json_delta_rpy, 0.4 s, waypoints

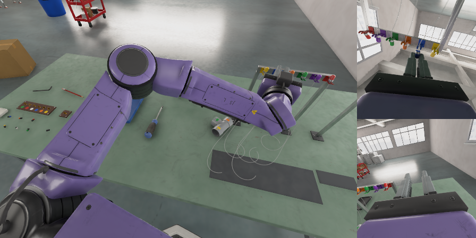R 676 -366 355, 98 18 0, 18 -98 0, 30. L 651 -77 327, 100 -4 0, 4 100 0, 10. Base. Head 25 50. Camera 120 32 615, 58 27 -77, 42 -91 0

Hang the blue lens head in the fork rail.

{"right": {"position": {"x": -0.3, "y": 0.2, "z": 0.7}, "rotation": {"roll": 0.0, "pitch": 0.0, "yaw": 0.3}}, "left": {"position": {"x": 13.9, "y": 3.1, "z": -3.8}, "rotation": {"roll": -0.3, "pitch": 0.0, "yaw": -0.1}, "grip": 0.00}, "base": {"forward": 0.5, "left": 0.0, "turn_left": 0.0}}
